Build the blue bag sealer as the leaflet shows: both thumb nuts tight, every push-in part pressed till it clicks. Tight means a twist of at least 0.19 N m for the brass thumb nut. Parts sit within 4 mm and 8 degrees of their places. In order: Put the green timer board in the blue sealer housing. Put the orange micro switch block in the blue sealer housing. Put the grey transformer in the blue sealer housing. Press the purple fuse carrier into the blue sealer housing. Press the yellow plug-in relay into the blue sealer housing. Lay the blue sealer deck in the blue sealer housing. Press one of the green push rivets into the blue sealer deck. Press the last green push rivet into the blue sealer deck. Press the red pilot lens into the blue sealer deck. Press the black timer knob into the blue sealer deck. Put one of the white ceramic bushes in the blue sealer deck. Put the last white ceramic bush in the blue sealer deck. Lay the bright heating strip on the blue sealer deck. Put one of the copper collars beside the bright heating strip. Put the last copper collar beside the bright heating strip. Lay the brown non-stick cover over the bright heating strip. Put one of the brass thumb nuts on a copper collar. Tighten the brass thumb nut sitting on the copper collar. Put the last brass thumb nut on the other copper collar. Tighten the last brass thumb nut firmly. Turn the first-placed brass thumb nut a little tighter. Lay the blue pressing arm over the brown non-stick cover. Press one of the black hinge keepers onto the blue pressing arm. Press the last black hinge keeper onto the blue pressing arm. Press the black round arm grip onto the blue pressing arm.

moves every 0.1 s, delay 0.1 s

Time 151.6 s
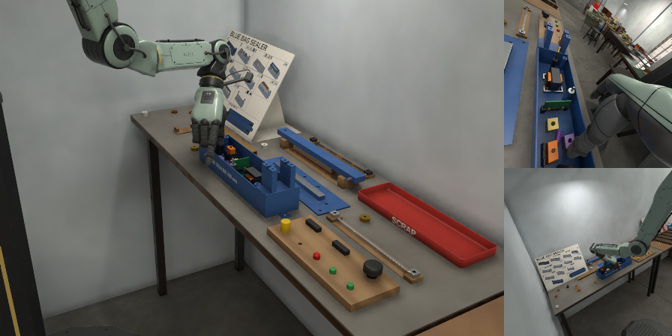C525 R477647589502600499486500401078t521490648i519623649m508552589r486548580e421571557

R502492501501484500500t499509499i500490500
R502495503500482500500t500508500i500490500
R502497504500482499500t500509500i500490500
R502497504500482499500t500511500i500490500
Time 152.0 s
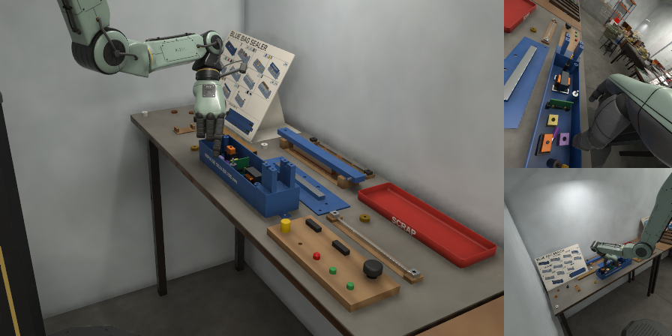C525 R478643589500600502510502400056t519506649i519610650m508552589r486548580e417573553

R502497503500482499500t500511500i500489500
R502497503500482498500t500510500i500489500
R501497503500481499500t500509500i500489500
R502497503500482499500t500509500i500489500
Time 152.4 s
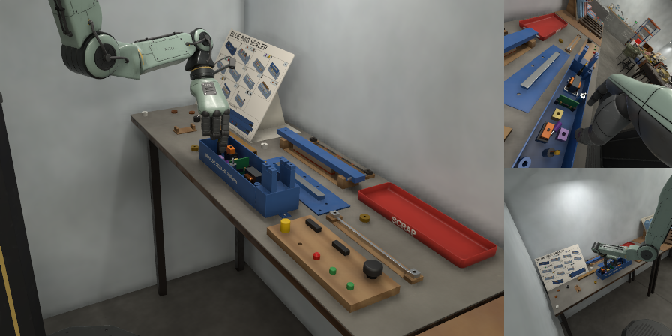C525 R479641591501600502537501407037t520519649i519597650m508552589r486548580e412574549

R502498503500482499500t500509500i500489500
R502498504501482499500t500509500i501489500
R502498503501483499500t500509500i501488500
R502498502501483499500t500501499i500496499
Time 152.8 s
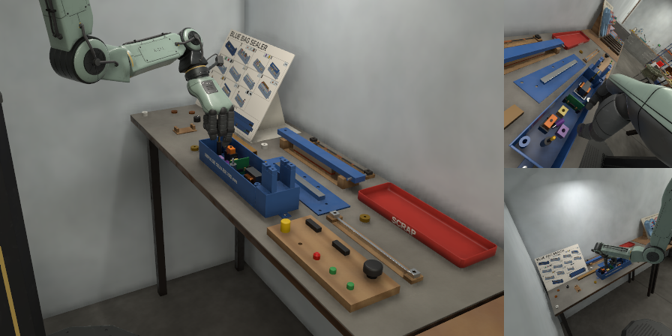C525 R480640593501600502562501421019t519530649i520584650m508552589r486548580e408575543

R502499503501483499500t501512497i502487497m500500498r500500498
R502500503501483499500t500501500i500498500m500500501r501500500
R502500502501483500500t500501501i500498501m500500501r500500501
R502501502501483500500t499499501r500500501
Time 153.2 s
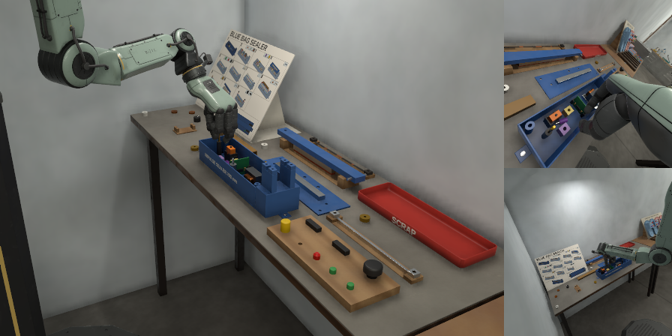C525 R481640594501600503580501440004t520539647i522572649m508552588r487549579e404576537

R502501502501484500500t500508498i501491498m500500499r500500499
R502501502501484500500t500501500i500499500m500501500r500500499
R503501502501484500500t500500501i500502500r500500501
R502502502501484500500i499505501m500500501r500500501
